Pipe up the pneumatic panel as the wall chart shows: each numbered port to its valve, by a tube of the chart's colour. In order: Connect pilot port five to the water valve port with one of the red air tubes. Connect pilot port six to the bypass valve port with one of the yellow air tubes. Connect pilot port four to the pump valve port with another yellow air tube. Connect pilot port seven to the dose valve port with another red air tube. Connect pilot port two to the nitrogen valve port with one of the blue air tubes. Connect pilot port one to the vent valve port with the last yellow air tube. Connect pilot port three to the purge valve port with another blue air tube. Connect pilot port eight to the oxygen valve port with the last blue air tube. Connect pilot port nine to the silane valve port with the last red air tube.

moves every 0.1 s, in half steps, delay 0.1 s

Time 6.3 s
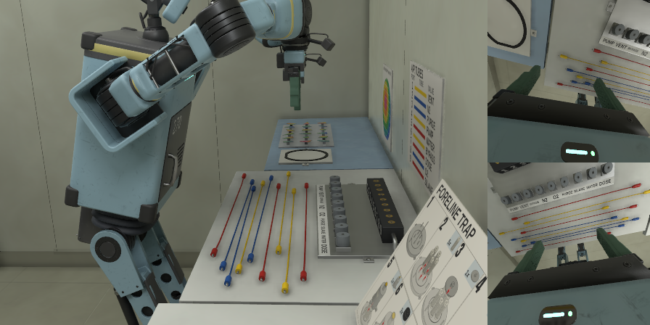C515 R530556608498600504485504401094e490506541 L539577716498600502496502400096e482501761

R508512514535534521460 L453462579523446506460
R513514517540540523467 L447454587524440503466
R516514520543546527500 L444450592523438501500
R521512521542548527500e494542466 L445448589520440496500
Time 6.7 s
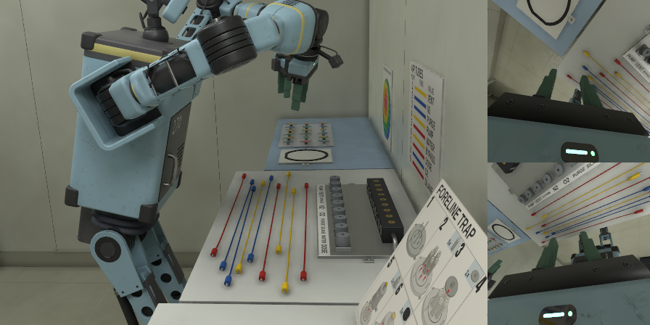C515 R532558611488593533457525413040e490515535 L528569733491598516536519408040e472497764

R527512519540550528500 L446450585515444494500
R529512521540552528500 L452454577509450489500
R531514520538552528500 L459460571504458486500e421510523
R534514517534552531500 L467466564497466482500e420518524
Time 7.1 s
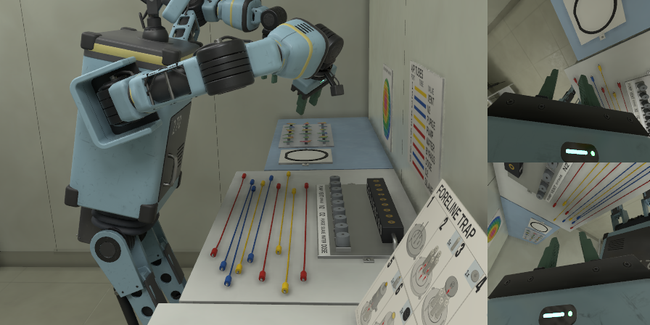C515 R538561616488575565423534447040e489525528 L517558751490597521570522432040e455497770

R536514516533554532500 L472472559492472479500
R538514516533554532500 L474480552485480479500
R539514513533554532500 L473488542479490479500
R544516508531554533500e492524486 L473496529472498477500e416540513
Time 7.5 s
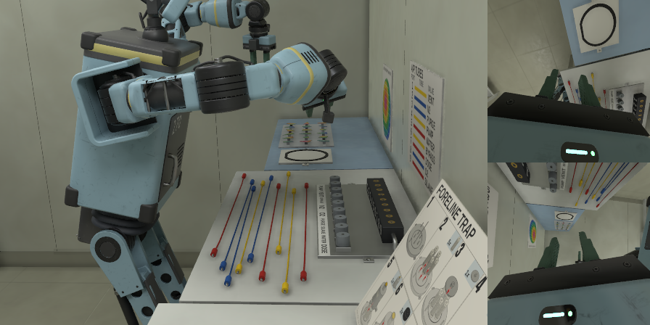C515 R547564619503555583402520490040e487533523 L511553763502599511584504445040e437503776

R545518505531552533500e493518490 L473504521467506472500e414542505
R547516503528550531500 L476508509464514469500
R546518501526548530500 L479512500462520463500
R544518499524544526500 L488514493462524457500
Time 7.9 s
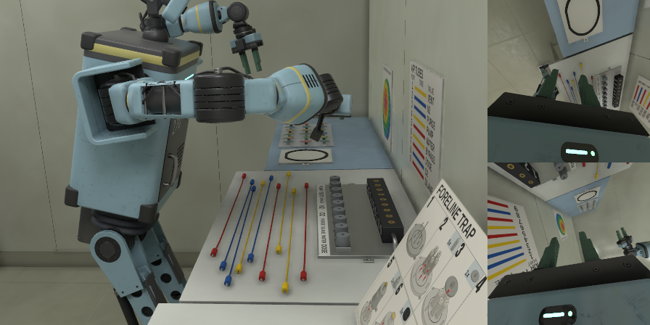C515 R557568620525539588405493530040e486538520 L505554766524596484577471443040e419514778

R541518498524542524500 L492514488462526451500
R538518495524542524500 L501516481464526448500
R536516489526544524500 L508518477465526446500
R535518479528548523500 L517524466469530447500
